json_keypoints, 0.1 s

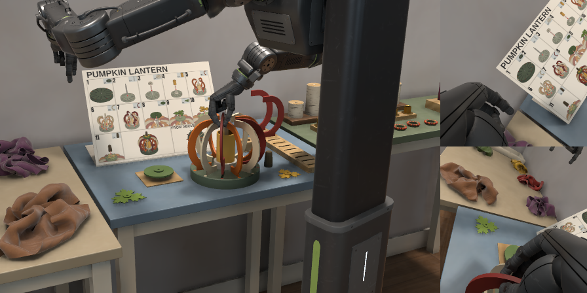R 296 48 990, -13 13 -98, 74 67 -1, 2, tips 12 30 104, 20 44 105, 6 45 105, -8 36 47, -18 35 43. L 574 334 1111, 0 0 -100, -82 57 0, 45, tips 13 0 104, 13 -79 105, 6 -37 62, -8 -34 55, -18 -32 50. Base. Camera -823 1020 1472, 71 -61 -35, -65 -76 1
{"right": {"points": [311.3, 32.2, 1108.2, 288.1, 40.2, 990.2, 304.3, 54.8, 990.0], "thumb": [12.4, 30.2, 103.9], "index": [20.0, 44.4, 104.9], "middle": [5.6, 44.8, 104.9], "ring": [-8.3, 35.9, 47.3], "little": [-18.4, 35.0, 42.7]}, "left": {"points": [573.7, 334.4, 1230.6, 547.0, 352.7, 1110.5, 600.6, 315.3, 1110.7], "thumb": [13.0, 0.4, 104.4], "index": [12.6, -78.6, 105.5], "middle": [5.6, -36.6, 62.5], "ring": [-8.0, -33.7, 55.3], "little": [-17.7, -32.4, 49.6]}, "base": [0.0, 0.0, 0.000]}

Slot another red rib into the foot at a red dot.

{"right": {"points": [311.8, 31.5, 1106.3, 289.5, 40.1, 988.3, 304.3, 53.5, 988.2], "thumb": [14.3, 40.3, 100.5], "index": [18.7, 39.6, 103.2], "middle": [5.0, 39.9, 102.5], "ring": [-8.4, 35.6, 47.5], "little": [-18.0, 34.6, 43.5]}, "left": {"points": [573.5, 334.7, 1230.6, 546.8, 353.2, 1110.5, 600.6, 315.6, 1110.7], "thumb": [13.0, 0.3, 104.5], "index": [12.6, -78.5, 105.4], "middle": [5.6, -36.6, 62.6], "ring": [-8.0, -33.6, 55.4], "little": [-17.3, -32.5, 48.8]}}
